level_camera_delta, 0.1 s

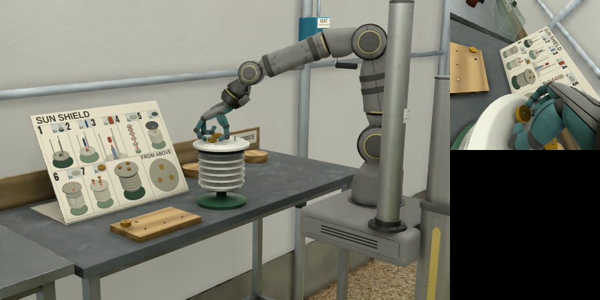R -34 331 1565, 1 100 0, -99 1 16, 20, tips 13 17 90, 14 61 92, 6 37 62. Base. Camera 1355, 0 22 98, 100 0 0

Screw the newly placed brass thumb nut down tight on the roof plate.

R498499500500448500499t500500500i500500500m500500500 B500500500
